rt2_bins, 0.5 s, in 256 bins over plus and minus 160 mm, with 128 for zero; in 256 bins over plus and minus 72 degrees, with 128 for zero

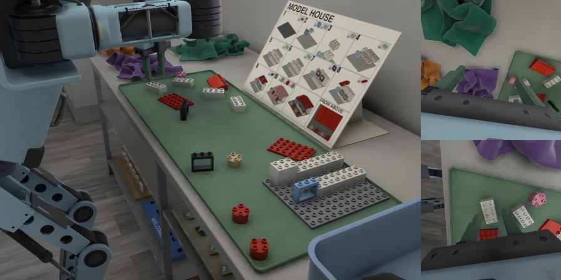R 381 74 60, 2 1 -100, 91 42 2, 46. L 564 241 162, 0 0 -100, 0 -100 0, 110. Base. Camera 21 -1059 490, 38 78 -50, 90 -44 0

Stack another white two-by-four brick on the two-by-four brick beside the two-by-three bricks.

0 126 124 109 128 128 127 147 128 128 128 128 128 128 0 128 128 128
